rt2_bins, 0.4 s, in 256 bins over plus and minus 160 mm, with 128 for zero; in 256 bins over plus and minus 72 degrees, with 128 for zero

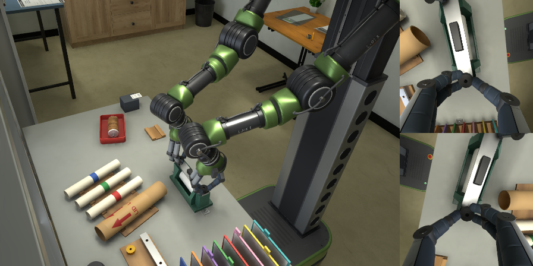R 555 -76 97, 3 11 -99, 92 39 7, 15, tips 0 -17 145, 12 14 146, -12 16 146. L 556 78 96, 4 -13 -99, -95 30 -8, 15, tips 0 17 144, 12 -15 146, -12 -14 145. Base. Camera 1002 669 921, -44 -64 -63, -85 53 7

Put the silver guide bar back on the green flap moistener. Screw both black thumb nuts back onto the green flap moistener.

0 127 129 128 128 127 38 254 128 128 128 128 128 128 128 128 128 129 128 128 127 128 37 255 128 128 128 128 128 128 128 128 128 128 128 128
